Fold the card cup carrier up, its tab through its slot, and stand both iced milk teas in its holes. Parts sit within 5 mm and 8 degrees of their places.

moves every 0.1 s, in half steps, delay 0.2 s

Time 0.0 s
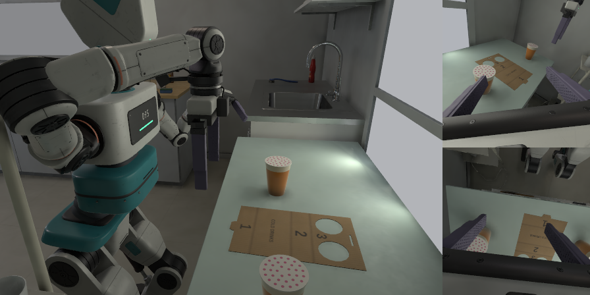C522 R487578400500600500516500599128e434524350 L503576512532531410416465458128e443619582

hold
B500500502
B500500507
B500500515
B500500522
B500500529
R502500501 L499500502 B500500536
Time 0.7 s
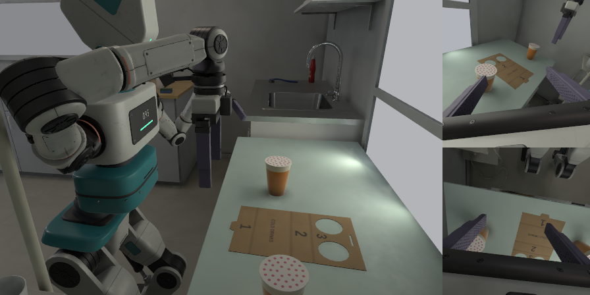C522 R490578403500600500513500599128e436524351 L501576515535531411418465456128e440619583

B500500543
B500500549
B500500555
B500500560
B500500564
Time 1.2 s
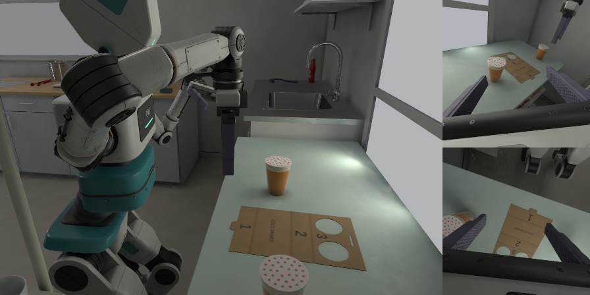C522 R499578418500600500497500600128e454524357 L493576530548531418426465443128e423619587

B500500569
R499500502 L499500502 B500500573
B500500576
B500500578
B500500580
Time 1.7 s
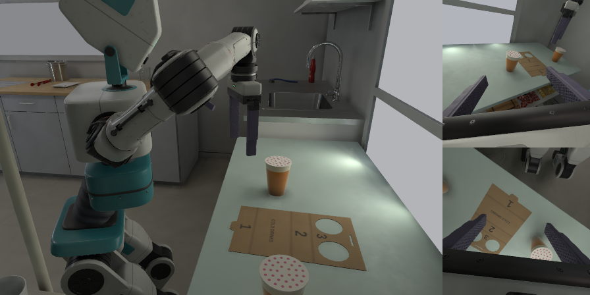C522 R510578445500600500471500596128e481524374 L474576552568531433443465426128e393619588

B500500582
B500500582
B500500582
B500500582
B500500580
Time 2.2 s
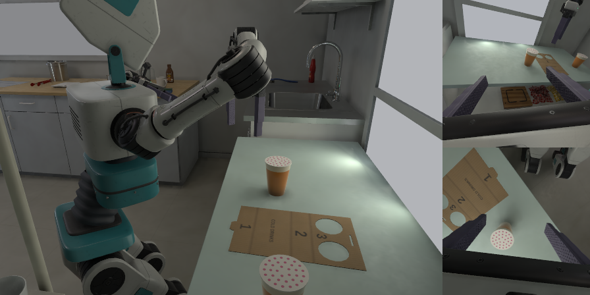C522 R512578476500600500445500584128e507524402 L449576569584531455466465413128e357619580

B500500578
B500500575
B500500572
B500500569
B500500564
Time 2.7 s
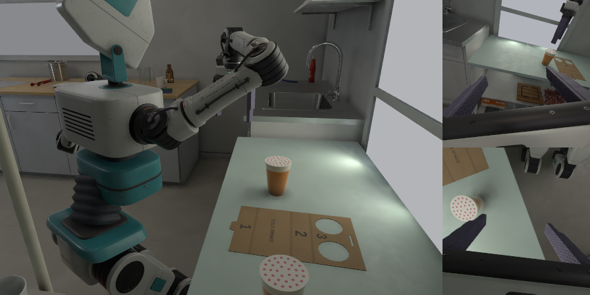C522 R504578512500600500421500561128e522524437 L414576578594531485497465407128e326619561

B500500559
B500500554
L502500501 B500500548
B500500541
B500500535
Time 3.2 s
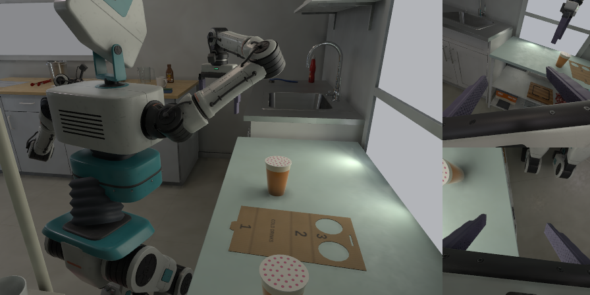C522 R492578534500600500409500541128e527524467 L389576578595531507518465408128e307619540

R501500498 L501500498 B500500528
B500500521
L503500500 B500500514
R503500500
B505500501
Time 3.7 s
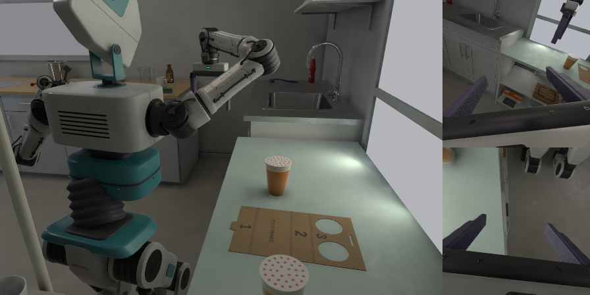C522 R485578544500600500405500531128e527524482 L377576576593531518528465411128e299619527

B516500500
B530500500
B542500500
R500502503 B552500500
B558500500
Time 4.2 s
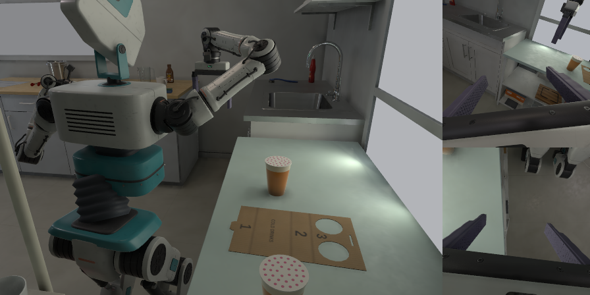C522 R487578552500600500405500530128e529524490 L379576584593531518529465411128e300619533

B560500500
B558500501
B553500501
B545500500
B534500500
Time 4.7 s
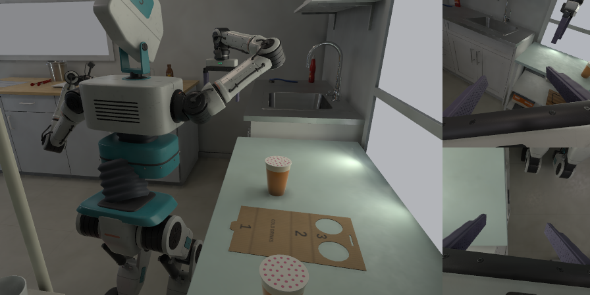C522 R497578583500600500405500530128e538524519 L389576615593531518529465411128e310619562

B521500500
hold
B500500497
B498500492
B499500487
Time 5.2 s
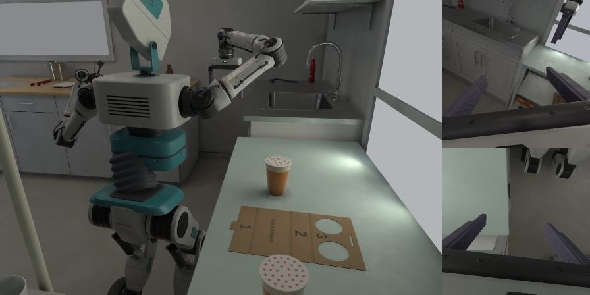C522 R501578596500600499405500530128e543524535 L393576627593531518529464411128e315619578

B500500483
B501500478
L502500501 B501500472
B501500468
R501500498 B500500464
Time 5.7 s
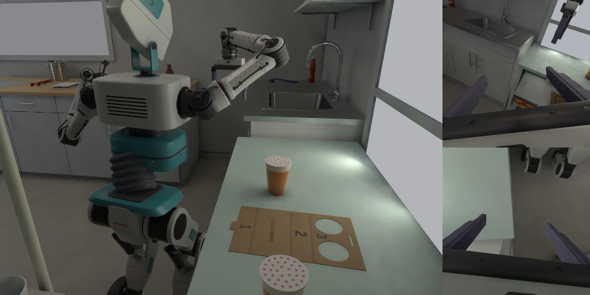C522 R505578590500600500407500536128e543524528 L400576628594531512523465409128e318619583

B500500459
B500500454
B500500450
B500500447
B500500443
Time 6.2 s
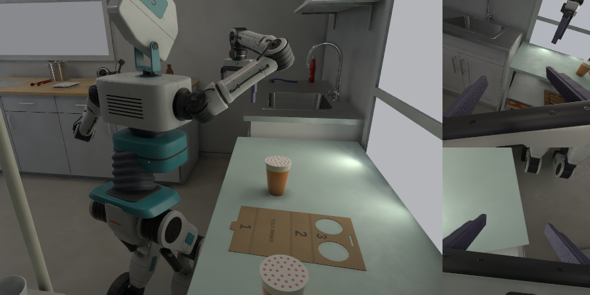C522 R515578575500600500414500550128e543524509 L417576630595531497509465407128e328619597

B500500439
L501500498 B500500436
B500500433
B500500429
R501500498 B500500427
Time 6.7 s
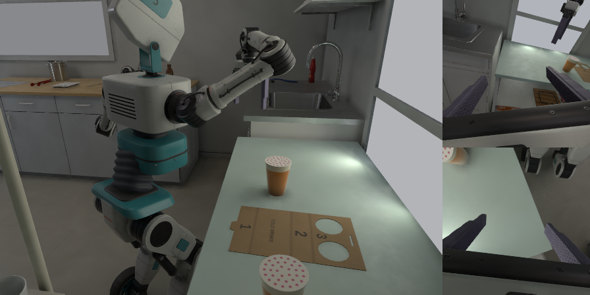C522 R525578552500600500428500569128e537524482 L442576627592531475487465407128e347619616

B500500425
B500500422
B500500420
B500500419
B500500418
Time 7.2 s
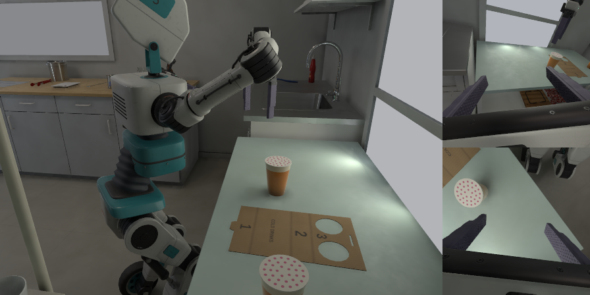C522 R529578520500600500450500587128e521524450 L471576616581531450461465415128e377619632

B500500416
B500500415
B500500415
B500500415
L500500500 B500500415
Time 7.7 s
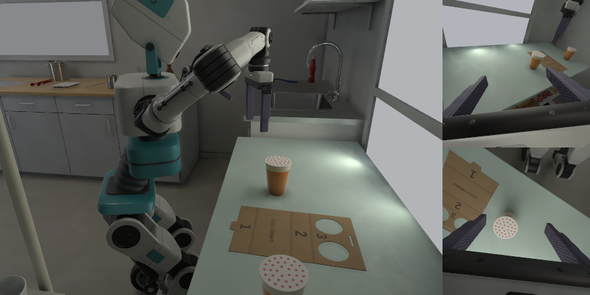C522 R523578485500600500481500598128e493524421 L499576595561531427436465432128e414618640

B500500415
B500500416
B500500417
B500500419
B500500420
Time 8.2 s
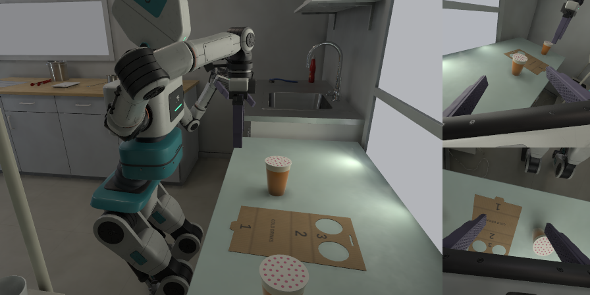C522 R505578453500600500513500599128e456524403 L518576565534531411417465456128e452618635

B500500422
B500500424
B500500426
B500500429
B500500432
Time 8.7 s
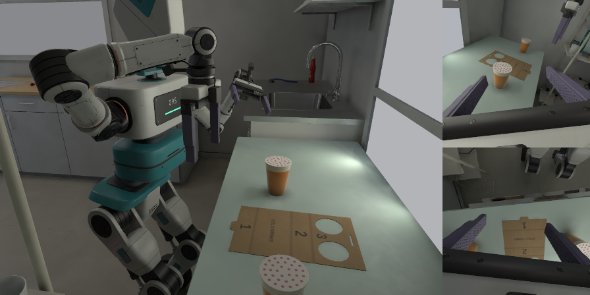C522 R481578431500600500542500591128e419524397 L526576533506531405408465483128e485618620

B500500435
B500500438
B500500442
B500500446
L502500501 B500500450
